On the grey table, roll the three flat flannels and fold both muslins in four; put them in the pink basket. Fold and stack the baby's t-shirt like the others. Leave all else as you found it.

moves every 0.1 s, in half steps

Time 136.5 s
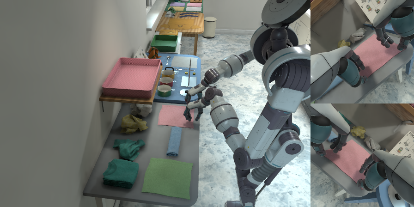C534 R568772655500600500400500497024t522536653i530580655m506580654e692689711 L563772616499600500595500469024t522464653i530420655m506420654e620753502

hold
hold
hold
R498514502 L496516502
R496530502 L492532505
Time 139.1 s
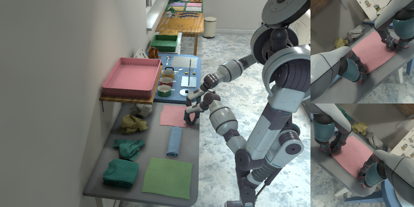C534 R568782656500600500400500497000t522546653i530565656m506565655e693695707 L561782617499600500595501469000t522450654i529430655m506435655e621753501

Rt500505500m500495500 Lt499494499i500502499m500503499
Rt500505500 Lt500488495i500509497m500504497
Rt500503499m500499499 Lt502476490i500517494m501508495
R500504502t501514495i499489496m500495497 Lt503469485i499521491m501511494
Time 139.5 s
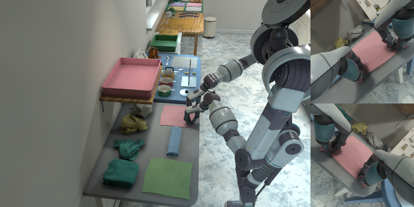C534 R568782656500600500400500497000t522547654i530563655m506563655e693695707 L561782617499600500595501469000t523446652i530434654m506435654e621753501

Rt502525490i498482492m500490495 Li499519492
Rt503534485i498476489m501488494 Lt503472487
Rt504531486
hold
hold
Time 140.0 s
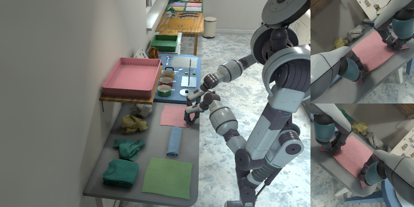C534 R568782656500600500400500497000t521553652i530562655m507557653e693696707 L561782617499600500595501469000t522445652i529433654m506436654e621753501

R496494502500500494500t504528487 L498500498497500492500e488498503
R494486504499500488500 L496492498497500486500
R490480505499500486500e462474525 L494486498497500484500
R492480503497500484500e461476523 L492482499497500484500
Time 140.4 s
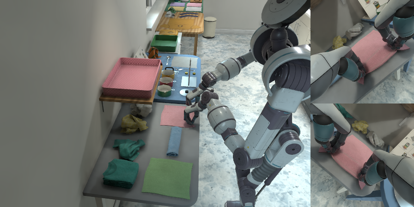C534 R567780656506600500400506497000t521553652i530562655m507557653e688693710 L561780617506600499595494469000t521444652i529433654m506440652e619753502

R490482503497500480500 L488482501497500480500
R484488503496500474500 L484488503496500474500
R478488504496500470500 L480488503496500470500
R476490504496500468500t501502500i500498499m499506502 L478488504496500468500
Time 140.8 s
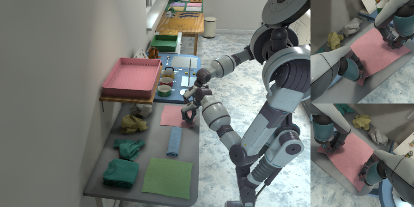C534 R565777657522598497402522496000t521553652i530562655m507557653e678693712 L559777617522597496593478469000t521444652i529433654m506441652e615751509

R476494504496500470500i500499499 L476494504496500470500e466488536
R474498504496500470500t501504499i500496498m500504501 L474498504496500470500e450482528
R472500502496500470500t501508497i499492496m500501499 L472500504496498470500e433476517
R470500502496500470500i499492497m500500499 L470500504496498470500e426470509
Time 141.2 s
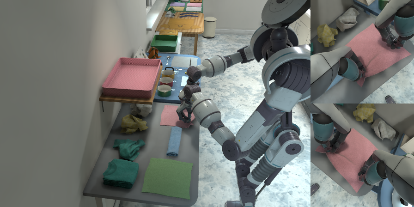C534 R561776657542591495409542495000t521553652i530565655m506561653e665699709 L555776618542590493586458471000t521444652i529433654m506441652e605748515

R472506504496500472500 L472506504498500472500e432470505
R474512504496500474500t501503498i500495498m500501500 L472510502498500474500e436470502
R476516504496500474500t500498500i500498499m500502501 L476514502498500476500e440470502
R478514502496500476500i500498499 L476514502496498478500e444472502
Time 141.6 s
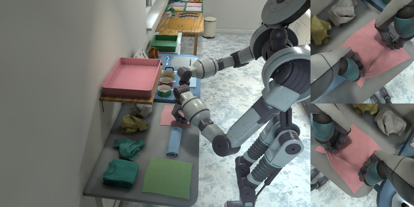C534 R556778658558581492419558494000t521553652i530566655m506562653e652706704 L550777618558581491576442472000t521444652i529433654m506441652e592742516

R484508501499500486500t500499500 L484510501499498486500e464480500
hold
hold
hold
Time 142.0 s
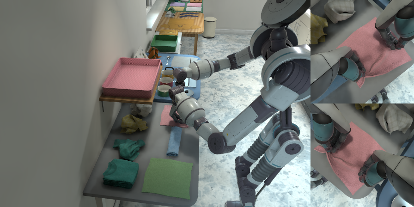C534 R554778658563577491423563493000t520551652i530565655m506563654e647708702 L548778618563577491573437473000t521444652i529433654m506441652e587739516

L502500500500500500500
hold
hold
R498500500 L500502500
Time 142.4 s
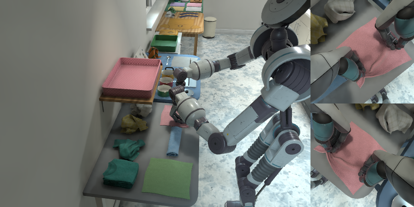C534 R554779658563577492423563493000t520551652i530565655m506563654e647708702 L548778618563577491573437473000t521444652i529433654m506441652e587739516

hold
hold
hold
Lt504474488m500504498
Rt500497500i500502500m500503500 Lt503484492i500513494m500499499
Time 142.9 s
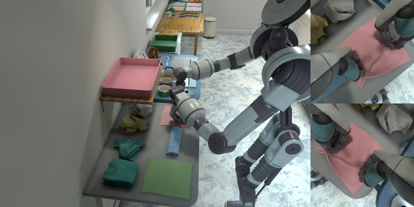C534 R554778658563577492422563494000t520551652i530565655m506563654e647708702 L548778618563577491573437473000t521444652i529432654m506441652e587739516

Rt500491501i500509501m500509501 Lt501502498i501501498m500491501
Rt500488501i501515502m500512501 Lt500515501i501493500m499484503
Rt501491501i500509500 Lt500515502i500492501m500486503
hold
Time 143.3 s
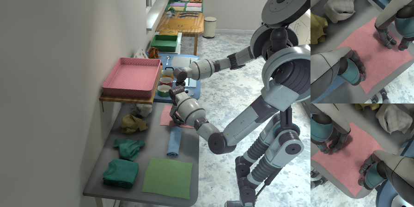C534 R554778658563577492422563494016t521539653i531577655m506575655e647708702 L548778618563577491573437473011t521457652i530425654m506426654e587739516

Lt500505501m500497500
Lm500497501
Lm500497501
Rt500501500i499499500
Lm500497501
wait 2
R494500500 L492500501m500497501e490494497
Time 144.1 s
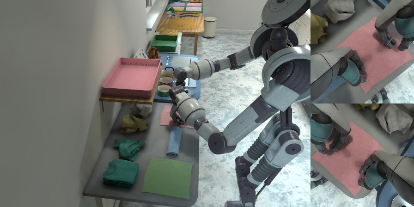C534 R554778658563577492422563494016t521540653i530576655m506576655e647708702 L548778618563577491573437473015t521460653i530424655m506424654e587739516

R486498501500500502500 L486498503500500502500e478488494
R482496503500500504500 L480496503500500504500e471484490
R482496503 L480498503e473486490
R482496503500500504500 L482496503502500502500e473484492
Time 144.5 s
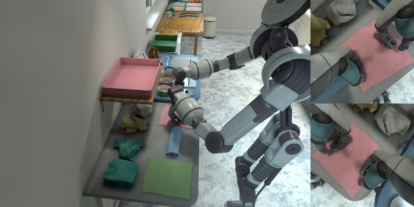C534 R551778658562578492421562494016t521540653i529576655m506576655e646708702 L545778619562578491574439473016t521460653i530424655m506422655e582736514

R482496501500500506500 L484494501502500506500e475484488
R488486501503500518500 L488486501503500518500e474484472
R496480500504500530500 L494480500504500530500m500501500e483492463
R502474500505500538500 L500474500505500538500m500502499
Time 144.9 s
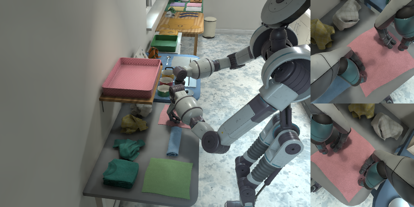C534 R548776659553585493415552495016t521540653i529576655m506576655e649707703 L542776619552585492580448471017t521460653i530424655m506422655e577734510

R506474500505500540500t500499500i500501500m500502500 L506474500505500540500t500502500i500498500m500500499
R514480499505500540500t500495500i500505500m500505500 L514480499505500538500t500505500i500495500m500496500
R524488498505500538500t500494500i500506500m500506500 L522488496505500538500t500506500i500494500m500495500
R530492496505500538500 L530492496504500536500t500504500m500496500
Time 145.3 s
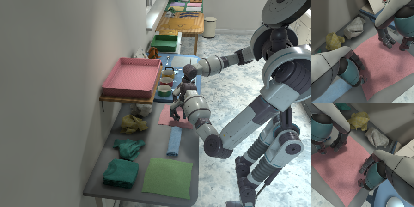C534 R549772659528596496404528496024t521536653i530580655m506580655e664700709 L543772619527596496591472470025t521465653i530420655m506419655e580735503

R532492496505500538500 L532492496504500536500
R532492496505500538500 L532492496504502536500
R532494496504500536500 L532494496505502538500e516508471
R532494494506500536500 L530494496505500538500e514508475
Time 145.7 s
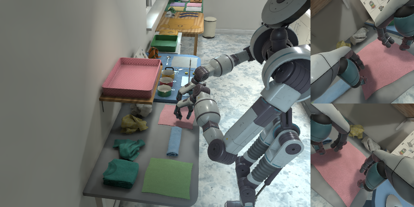C534 R554770658502600500400502497028t521534653i530582655m506582655e680694711 L548770618502600499595498469028t521466653i530418655m506418654e584738497

R530496494506500534500 L528494498504500534500
R520498497504500524500 L518498497504500522500
hold
L500502500
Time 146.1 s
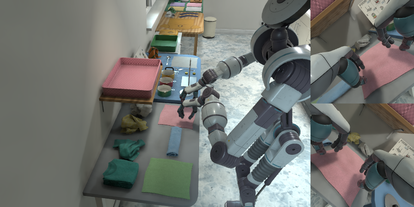C534 R558769657485599502401485496028t521534653i530582655m506582655e692694708 L552769618485599502594515469028t521466653i530418655m506418654e586739494

R498504500
hold
R502500500
R504498500
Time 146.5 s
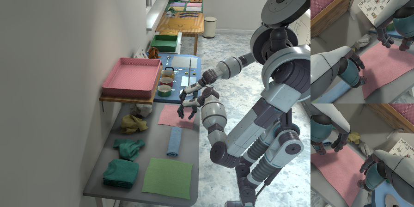C534 R558770657486599502401486496028t521534653i530582655m506582655e692694708 L552770618486599502594514469028t521466653i530418655m506418654e586739494

hold
R502500500
hold
hold
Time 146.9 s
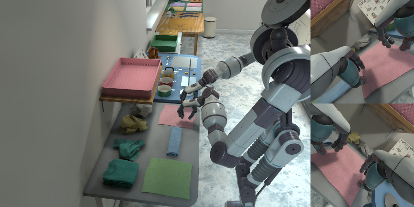C534 R558769657486599502401486497028t521534653i530582655m506582655e692694708 L552770618486599502594514469028t521466653i530418655m506418654e586739494

hold
R516510495500500496500t500498500i500502500m500502500 L510510495498500496500t500503500i500498500m500498500
R529522488500500494500 L519522491498500494500
R539528483497500492500t500498500 L525528488499500492500t500502500
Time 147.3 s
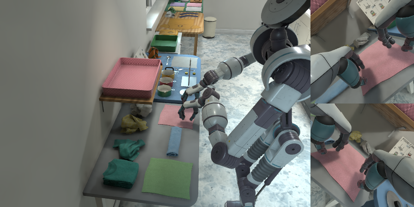C534 R562772656488599502401489497031t521532653i530584655m506584655e694694708 L554772617488599501594511469032t521468653i530416655m506416654e587740493

R539526483497500492500 L525526488499500492500m500499500
R539526485499500492500 L525526488499500492500
R535528486499500492500e508494501 L523526488499500492500e509504487
R521524491e502496502 L514524493
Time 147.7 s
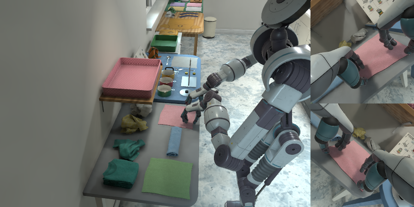C534 R570778653494600501400494497032t521532653i530584655m506584655e697694707 L559778614494600501595506469033t521469653i530416655m506415654e591742491

R508518497e500502498 L504518498
R500516500500500498500e502510494 L500518500
R500516500 L500516498
R500516500 L500516498
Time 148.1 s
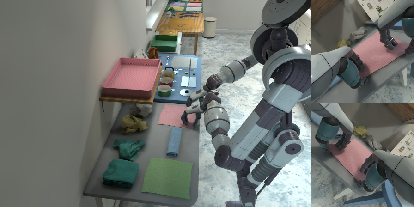C534 R570781653495600501400495497032t521532653i530584655m506584655e697695706 L559781614494600501595506469033t521469653i530416655m506415654e591742490

R500514500 L500514500
R500508500
R500504500 L500506500
L500506500
hold
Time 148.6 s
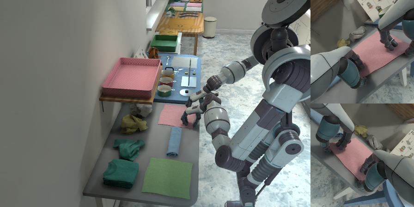C534 R570782652495600501400495497032t521532653i530584655m506584655e697696705 L559782614494600501595506469032t521468653i530416655m506415654e592742490

Lt501501501
L500506500
R498500502 Lt502501501
R496500502
Li501499499
Lt502502500
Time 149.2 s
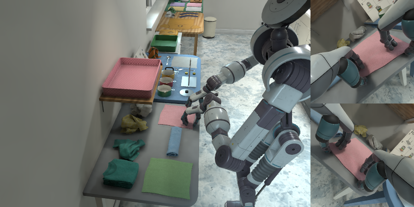C534 R570782653495600501400495497032t521532653i530584655m506584655e697696705 L559782614495600501595505469032t521468653i530415654m506415654e592742490

hold
Li500500501
Rt500504500i500495500m500496500 Lt501496500i499501501m500504500
Rt500505500i500494500m500494500 Li499503500m500505500
Ri500493499 Li500505500m500505500
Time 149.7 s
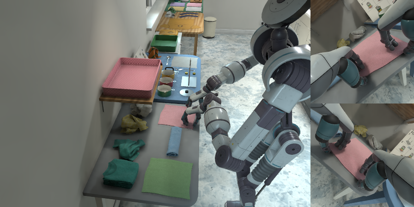C534 R570782653494600501400494497024t521535653i530579655m506580655e697696705 L560782614495600501595505469029t520467653i530417655m506419655e592742490

Rt500504500i500493499m500494499 Lt501495500i500505500m500505500
Rt500504500i500494500m500494500 Lt501495500i500505500m500505500
Rt500504500m500495500 Lt501494500i500505500m500505500
Rt500504500i500495500m500495500 Lt501494500i500505500m500505500
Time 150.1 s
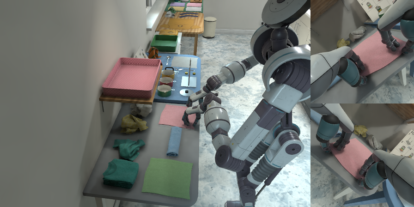C534 R570782653494600501400494497013t521540653i530573655m506573655e697696705 L560782614495600501595505469020t520465654i530423655m506425655e592742490

Rt500504500i500494500m500494500 Lt501493500i500505500m500505500
Rt500504500i500494500m500494500 Lt501492499i500506500m500505500
Rt500504500i500494500m500494500 Lt501491499i500506500m500506500
Rt500505500i500493499m500494499 Lt501492499i500506500m500506500
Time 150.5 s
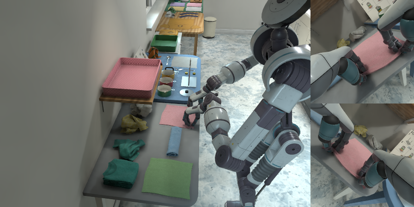C534 R570782653494600501400494497003t522544653i530567656m506566655e697696705 L559782615494600501595506469007t521458654i530430655m506431655e592742490

Rt500505500i500493499m500494500 Lt500494500i500507500m500506500
Rt500506500m500495500 L500506498498500500500t500495500i500507500m500506500
Rt500509498i500493498m500497499 Lt500494500i500508499m500506500
Rt502522493i499484494m501492496 Lt500493499m500505499
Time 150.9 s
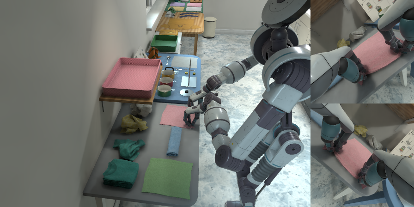C534 R570782653494600501400494497000t522545655i530564655m506563655e697696705 L559782615494600501595506469000t522455655i530435655m506436656e592742490

Rt503533487i498477490m501488494 Lt501485495i499511496m500506497
Rt504536485i498475489m501488494 Lt502472490i499518493m501510495
Lt504463484i498524489m502513493
Ri497478490m501489494
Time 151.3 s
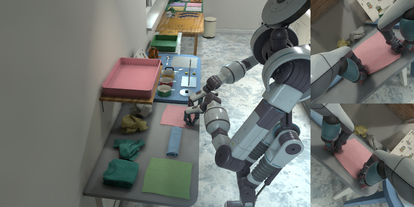C534 R570782652494600501400494497000t522546654i531561654m506561655e697696705 L559782614494600501595506469000t522454654i532438655m508439655e592742490

Lm500511494
hold
hold
hold
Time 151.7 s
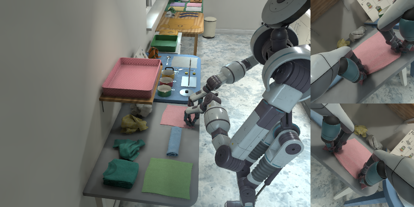C534 R570782652494600501400494497000t521546654i530561654m504561655e697696705 L559782615494600501595506469000t522454654i531438655m505441654e592742490

R496494502499500492500 L498500498499500492500
R492486505497500482500 L494492498497500482500
R490480505496500478500 L492484499496500478500
R492482505496500476500 L490482501496500476500
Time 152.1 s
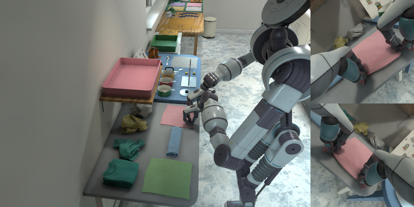C534 R569780653505600499400505497000t521546654i530561654m504561655e690693709 L559780614505600499595495469000t522453654i531438655m505441654e591741491

R490484503496500474500 L486484499496500474500
R484486505496500472500 L482486499496500472500
R480488505496500470500 L478488502496500470500e473488522
R480488505496500470500 L478490502496500470500
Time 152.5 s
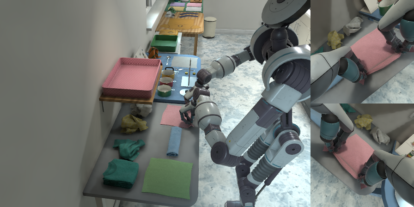C534 R567777653524597496403524497000t521546654i530561654m504561654e679693711 L556777615524597497592476469000t522453654i531438655m505441654e587740495

R486492503499498480500 L484492501497500480500
hold
R502500500500500498500
hold
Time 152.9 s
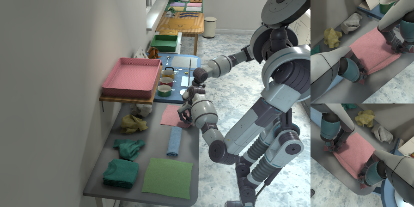C534 R566776653530595496405530496000t521546654i529561654m504561654e674695711 L556776615530595496590470469000t522452654i531438655m505441654e585739497

hold
hold
R490500505499500488500 L488502501497500488500
R480500507498500476500 L478500504496500476500
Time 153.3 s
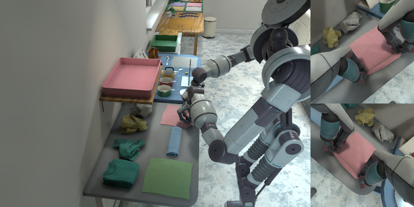C534 R565776654534594495406534496000t521546654i529561654m504560654e673696711 L555776615535594495589466470000t522450653i531441654m505441654e585739498

R471500510496500470500 L470498506496500470500
R470502508496500470500 L468502506496500470500
R472504508496500472500 L472506506496500472500e463476523
R476510506496500472500 L474508506496500474500e453468515
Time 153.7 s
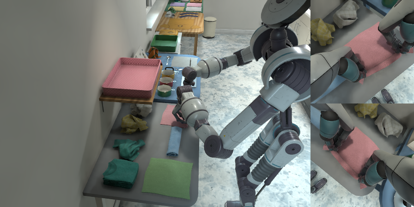C534 R560776655552585492415552495000t521546654i529560654m504560654e660702707 L550777617552585492580448471000t522450653i531440654m505441654e580736504

R476514506496498474500 L476512504496498476500e459470515
R478514506498498476500 L478514504496498476500e467474516
R484508503499500486500 L484508503499500484500e477482510
hold
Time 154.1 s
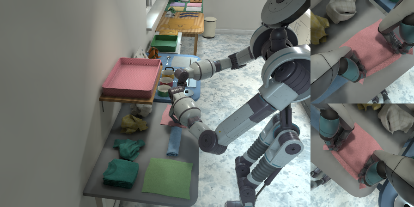C534 R557778656563577491423563493000t521546654i529560654m504560654e649707703 L546778617563577491572437472000t522450653i531440654m505441654e573730507

hold
hold
hold
hold
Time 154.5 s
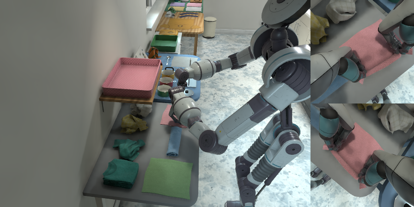C534 R557778656563577491422563494000t521546654i529560654m504560654e649708703 L547778617563577491573437472000t522450653i531440654m505441654e573730507

L496502498
L496502498
L498502498
hold
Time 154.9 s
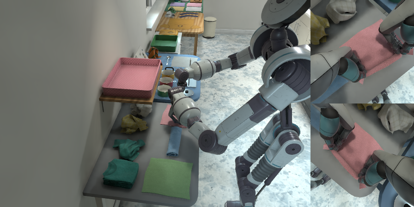C534 R557778656563577491422563494000t521546654i529560654m504560654e649708703 L546778617563577491573437472000t522450653i531440654m505441654e573730507

hold
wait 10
Rt504534485i499481491m502491495 Lt503471487i497519491m502508495
Rt502521492i500496498m502500498 Lt502484493i498506497m501499498
Rt501503497i500509500m501511500 Lt500502499i500493500m501487501
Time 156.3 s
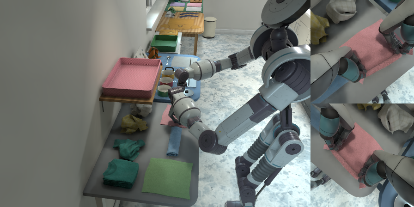C534 R557778656563577491422563494000t521547654i530564655m505563654e649708703 L546779617563577491573437472000t522449652i531437655m505438654e573730507

Rt500493499i500515501m501513500 Lt499512500i499491499m500483501
Rt500490500i500517501m501514501 Lt500514501i499485500m501485501
Rt500490501i500510500 Lt500509501i499489501m500493500
Rt500497500i500502499m500503500
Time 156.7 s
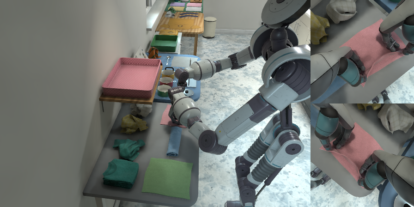C534 R557778656563577491422563494020t521538653i530580655m506578655e649708703 L546778617563577491573437472017t521461653i530423655m506424654e573730507

Ri500497499 Lm500497501
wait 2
Rt500501500
Rt500505499i500497499m500499500
R490498503t501508498i500495498m500497499 L490498503500500502500m499497501
R482494503500500504500t501508498i500495498 L482496503500500504500m499496501
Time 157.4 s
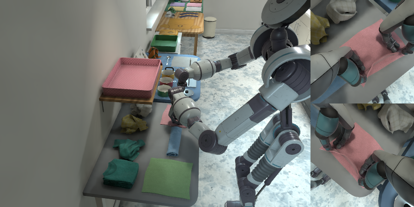C534 R557778656563577491422563494012t522543652i530574653m506576654e649708703 L546778617563577491573438472018t521462653i530423655m506423654e572730507

R476492504t500504499 L476494504500500504500
R478492504501500508500t499493502i500505502m500502501 L478494502500500506500
R484486501503500518500 L484486503503500518500
R494480500504500532500 L492478501504500532500m501502500
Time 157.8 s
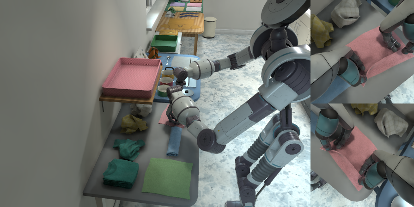C534 R552776657558581492418558494015t521541653i530576654m506577654e648707703 L541777618558581491577442472020t521462653i530423655m505420655e571729507

R502476500507500538500 L500474500505500538500
R506476500507500540500t500498500i500501500m500502500 L504476500505500540500t500502500i500498500m500500499
R512482497505500540500t500495500i500505500m500505500 L512484499507500538500t500505500i500495500m500496500
R520488497505500538500t500495500 L522488498505500538500m500496500
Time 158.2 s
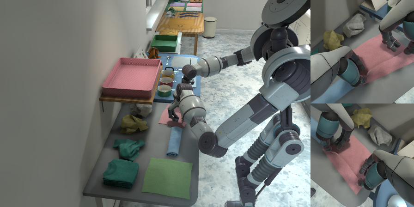C534 R551772657534594496406534496021t521537653i530579655m506579654e662702708 L541773618534594495589466470023t521464653i530421655m506420654e572730501

R528492496505500538500 L528492496504500536500e512508469
R532492496505498538500 L530492496504502536500
R532494496505498538500 L530492496505502538500
R530496494504500536500 L530494496505500538500
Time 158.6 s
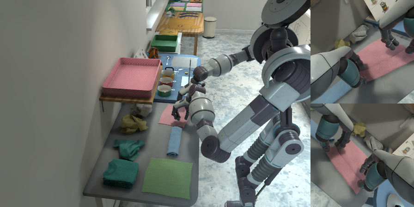C534 R556771656508600499400508496028t521534653i530582655m506582654e678694711 L545771617508600498595492469028t521466653i530418655m506418655e575732495

R528496496504500536500 L530494496504500536500
R528496496504500534500 L528496496504500534500
R520498497504500522500 L518498499502500522500
R508500499501500510500 Le500498498
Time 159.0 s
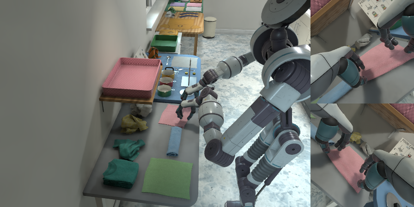C534 R560769655487599502401487496028t521534653i530582655m506582654e693693708 L550770617486599502594514469028t521466653i530418655m506418655e579734492

hold
R498504502 L496504500500500500500
hold
hold
